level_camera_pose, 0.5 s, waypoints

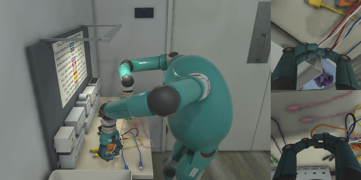R -46 616 1072, 0 100 0, -1 0 -100, 0, tips 0 -3 125, 12 1 127, -12 3 128. L -116 624 734, -1 100 0, 80 1 60, 0, tips 0 8 129, 12 -3 130, -12 -2 130. Base. Camera 682, 0 38 93, 100 1 0
R488654518500600500499500400000t500500500i500500500m500500500 L471656433499600500580501560000t500500500i500500500m500500500 B500500500

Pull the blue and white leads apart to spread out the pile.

R488651518500600500499500400000t500513490i500488492m500488493 L470651427t500481484i500516488m500516489
